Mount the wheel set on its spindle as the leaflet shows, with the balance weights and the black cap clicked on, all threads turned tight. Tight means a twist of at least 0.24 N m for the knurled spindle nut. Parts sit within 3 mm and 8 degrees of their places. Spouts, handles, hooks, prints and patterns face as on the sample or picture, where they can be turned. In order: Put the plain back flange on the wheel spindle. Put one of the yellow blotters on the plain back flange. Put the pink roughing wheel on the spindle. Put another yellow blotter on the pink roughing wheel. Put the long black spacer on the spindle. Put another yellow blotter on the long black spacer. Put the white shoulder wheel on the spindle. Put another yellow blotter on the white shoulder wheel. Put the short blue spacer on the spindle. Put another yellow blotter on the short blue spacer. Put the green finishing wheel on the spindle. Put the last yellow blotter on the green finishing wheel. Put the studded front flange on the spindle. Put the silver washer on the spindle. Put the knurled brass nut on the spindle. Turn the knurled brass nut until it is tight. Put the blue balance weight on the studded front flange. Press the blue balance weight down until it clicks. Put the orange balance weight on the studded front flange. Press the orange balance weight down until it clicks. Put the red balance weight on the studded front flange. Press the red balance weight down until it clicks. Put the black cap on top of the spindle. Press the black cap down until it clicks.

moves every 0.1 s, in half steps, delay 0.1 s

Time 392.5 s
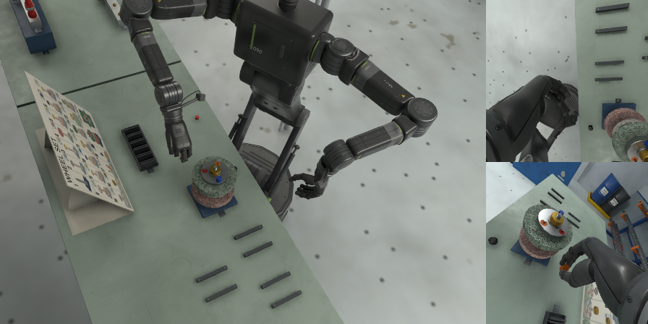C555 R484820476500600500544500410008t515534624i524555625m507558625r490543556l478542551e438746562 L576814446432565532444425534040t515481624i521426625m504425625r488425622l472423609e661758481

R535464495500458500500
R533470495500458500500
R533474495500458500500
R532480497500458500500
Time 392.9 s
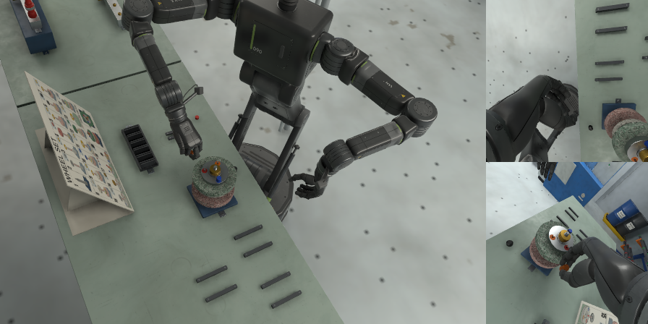C555 R491814474500600500568500426008t515534624i524555625m507558625r490543556l478542551e439750559 L576814446432565532444425534040t515481624i521426625m504425625r488425622l472423609e661758481

R533482495500460500500
R531484494500460500500e521512466
R531484494500458500500
R530482496498458500500
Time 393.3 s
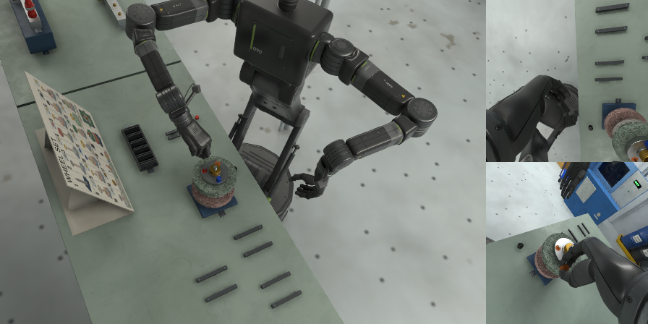C555 R497811472500600500585500448008t515534624i524555625m507558625r490543556l478542551e443752552 L576814446432566532444425534040t515481624i521426625m504425625r488425622l472423609e661759481

R530482496498458500500
R531484494500460500500
R533484495500460500500
R533482495500460500500e537498459
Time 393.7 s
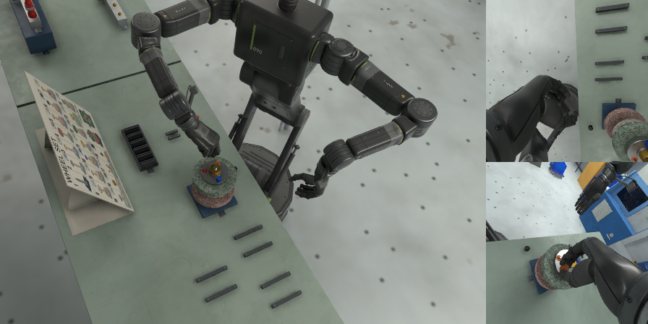C555 R503808471500600500596500474008t515534624i524555625m507558625r490543556l478542551e449755545 L576814446432566532444425534040t515481624i521426625m504425625r488425622l472423609e662759481

R533494495500462500500
R533512495500468500500
R528530496500478500500
R520536498
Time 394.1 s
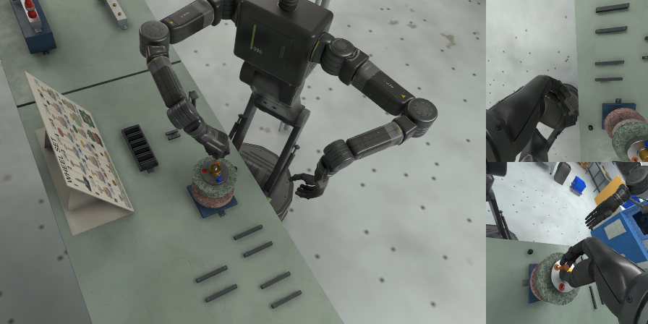C555 R510810469500600500600500496008t515534624i524555625m507558625r490543556l478542551e456757538 L576814446432565532444425534040t515481624i521426625m504425625r488425622l472423609e661758481

R512530501
R504516502500500500500
Rt502510497i498496499
hold
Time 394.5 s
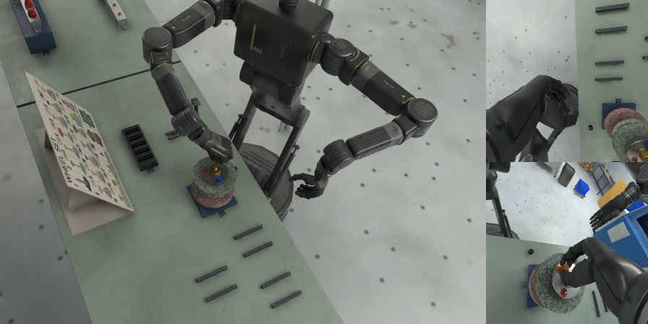C555 R511814469500600500600500497008t516534624i524555625m507558625r490543556l478542551e457760537 L575814446432566532444425534040t515481624i521426625m504425625r488425622l472423609e661758481

hold
R500500504
R502502504502500498500
R500504504
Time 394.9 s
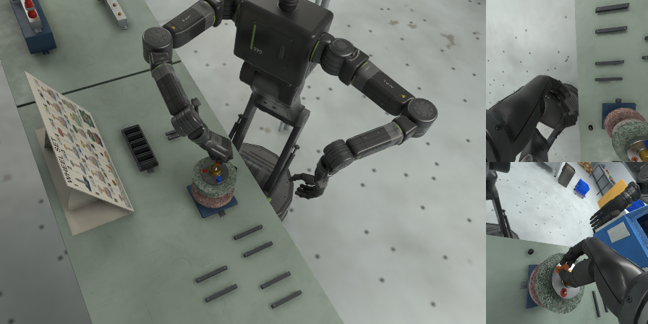C555 R511814469500600501600500497008t517534624i523556626m507558625r490543556l478542551e457760537 L576814446432565532444425534040t515481624i521426625m504425625r488425622l472423609e661758481

R500504504502500498500
R500506504
R500508504
R500508504
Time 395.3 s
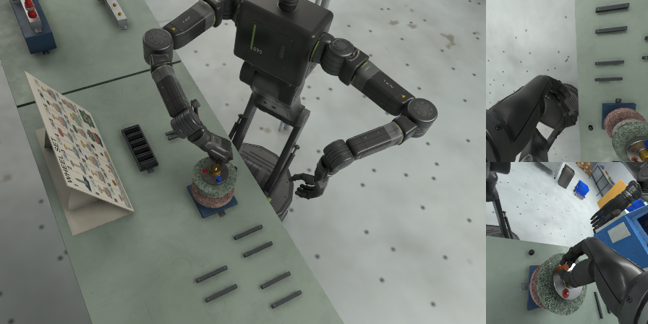C555 R512816469501600502600499497008t517534624i523556626m507558625r490543556l478542551e457761536 L576814446432565532444425534040t515481624i521426625m504425625r488425622l472423609e661758481

R500508504t499510497i499494498
hold
R500502502
hold
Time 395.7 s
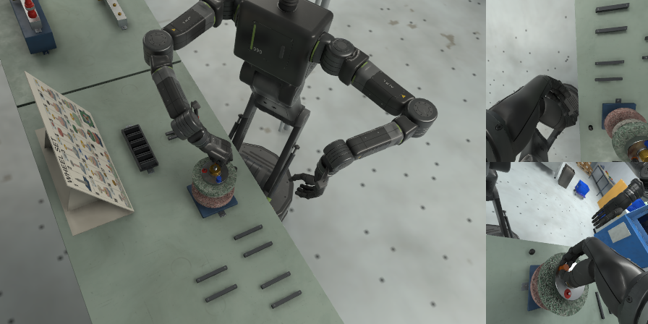C555 R512817469501600502600499497008t516534624i524555626m507558625r490543556l478542551e457762536 L576814446432565532444425534040t515481624i521426625m504425625r488425622l472423609e661758481

hold
hold
Rt500505499i499497499m500498499
Rt500499500i500499500m500499500
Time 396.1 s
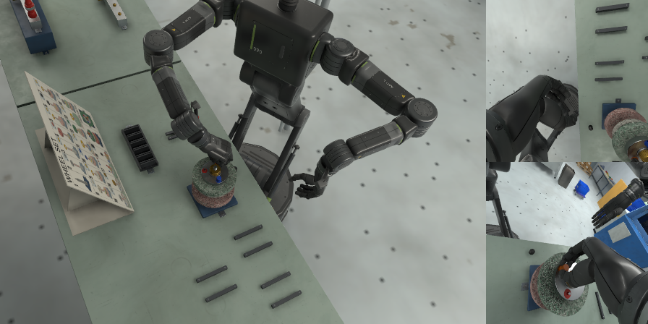C555 R512817469501600502600499497008t516534624i524555626m507558625r490543556l478542551e457762536 L576814446432565532444425534040t515481624i521426625m504425625r488425622l472423609e661758481

Ri500501500m500501500
Rt500499500i500502500m500502500
R498498504t500499500i500503500m500503500
Rt500498500i500503500m500503500
Rt500495500i500508500m500505500r500500503l501498502
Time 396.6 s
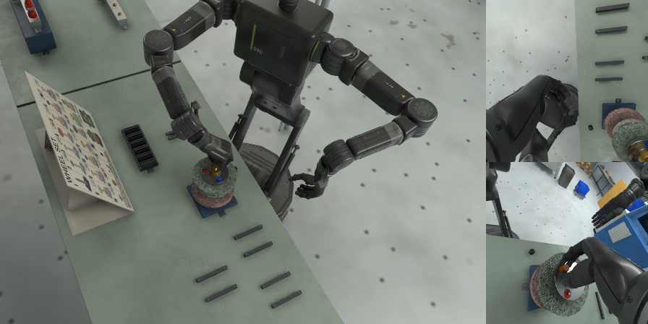C555 R512817469501600502600499497013t516532624i524558626m507561625r490543556l478542551e457762536 L576814446432565532444425534040t515481624i521426625m504425625r488425622l472423609e661758481

Rt499497500r500499504l500499503
Rr500498507l501498505
Rl500499504
R500494502r500500504l500500502
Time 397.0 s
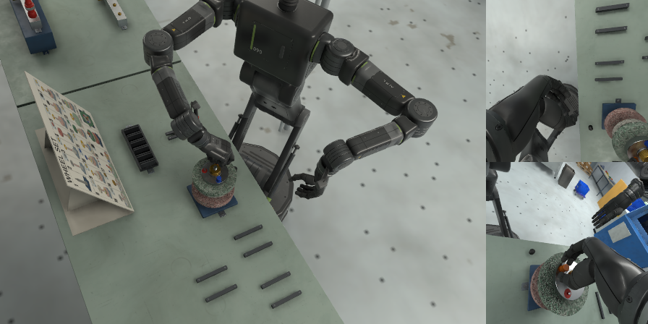C555 R512817469501600502600499497022t515528624i524565626m507565625r490541562l478540555e457762537 L576814446432565532444425534040t515481624i521426625m504425625r488425622l472423609e661758481

R500490502r500500502l500500502
R500482502r500500502
R500478502
R500476502500494500500r500500502l501500501
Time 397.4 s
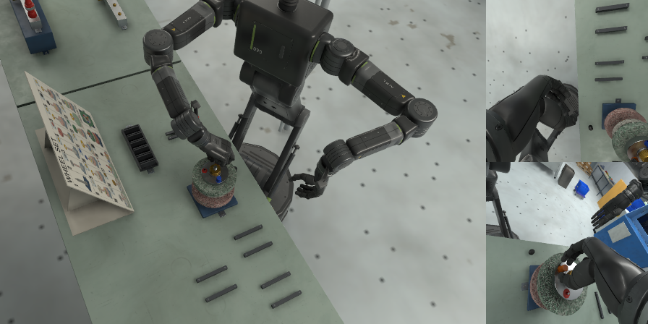C555 R512815469501600502600499497022t515528624i524566626m507565625r490541565l478540558e457761536 L576814446432565532444425534040t515481624i521426625m504425625r488425622l472423609e661758481

R500482502500484500500l501500501e515488489
R500488502500468500500e530492476
R500492502498452500500e543498467
R502496504498442500500e553502462
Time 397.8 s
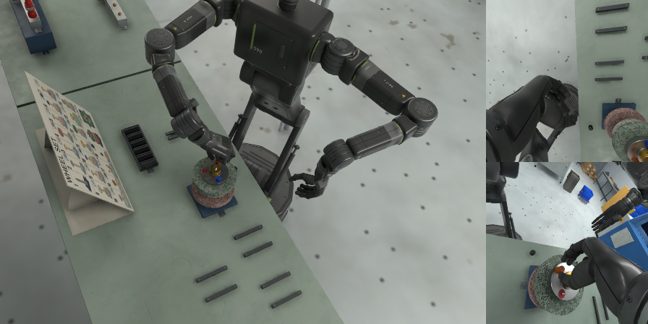C555 R512813469501600502599499511022t515528624i524566626m507565625r490541566l479540559e462760533 L576814446432566532444425534040t515481624i521426625m504425625r488425622l472423609e661759481

R502492504498438500500
R500494504498444500500
R498498504498456500500
R498498504498472500500
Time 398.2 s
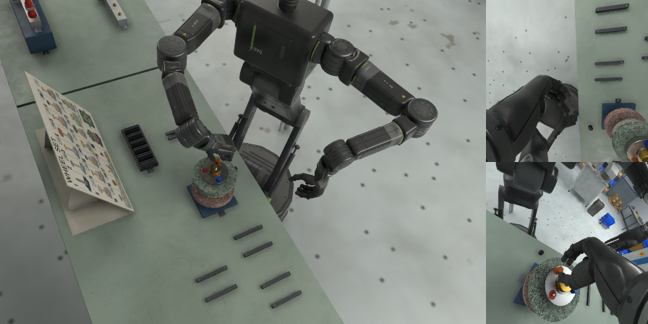C555 R512812469501600500587499549022t515528624i524566626m507565625r490541566l479540559e472760526 L576814446432565532444425534040t515481624i521426625m504425625r488425622l472423609e661759481

hold
hold
hold
hold
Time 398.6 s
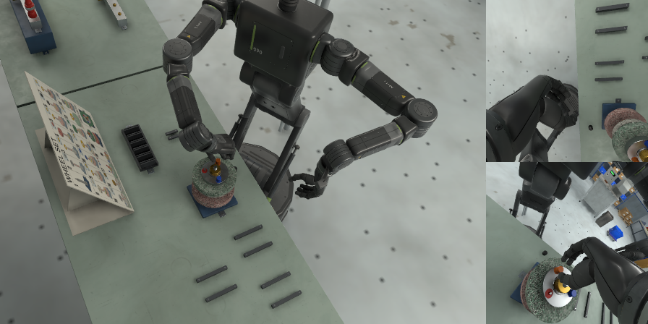C555 R512812469501600500583499556022t515528624i524566626m507565625r490541566l479540559e474760526 L575814446432566532444425534040t515481624i521426625m504425625r488425622l472423609e661759481

hold
Rt500505500i500494499m500496500
hold
Rt500505500i500494500m500496501
Rt500504500i500496500m500496500
Rt500504500i500496500m500495500
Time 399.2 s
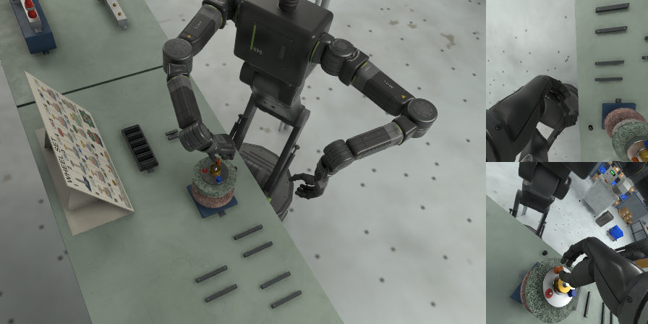C555 R512812469501600500583499556012t515533624i524559625m507561625r490541566l479540559e474760526 L576814446432565532444425534040t515481624i521426625m504425625r488425622l472423609e661759481

Rt500504500i500495500m500495500
Rt500504500i500495500m500495500
Rt500504500i500495500m500495500
Rt500504500i500496500m500495500
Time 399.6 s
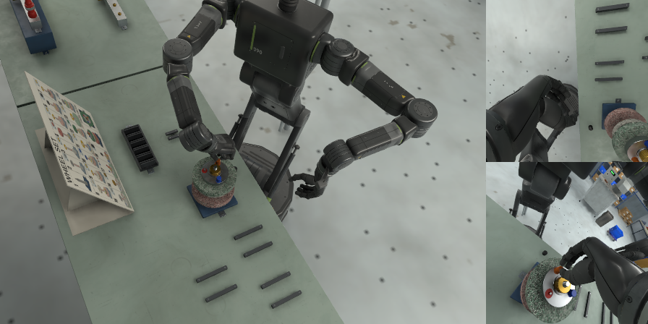C555 R512812469501600500583499556001t515538624i524554625m507554625r490541566l479540559e474760526 L576814446432565532444425534040t515481624i521426625m504425625r488425622l472423609e661759481

Rt500505500
Rt500504499i499497499m499498499r500500499
Rt501509497i498495498m499495498r500500497l500500498
Rt500507497i499496498m500496498
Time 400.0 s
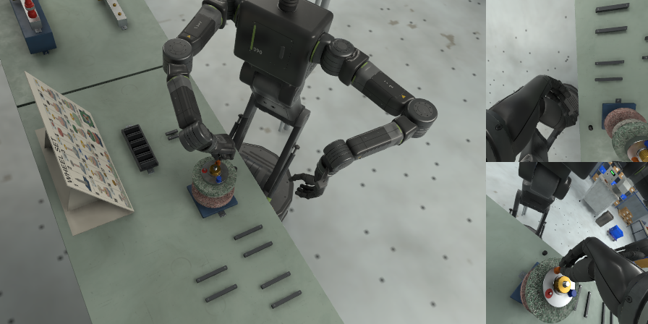C555 R512812469501600500583499556000t515541625i524551625m506551625r490541566l479540559e474760526 L576814446432565532444425534040t515481624i521426625m504425625r488425622l472423609e661759481

Rt500504499i499498499m500498499r500500497l501500497
Rm500498499r500500497
Rl500501498
R500502504r500501498
R500508504500500502500
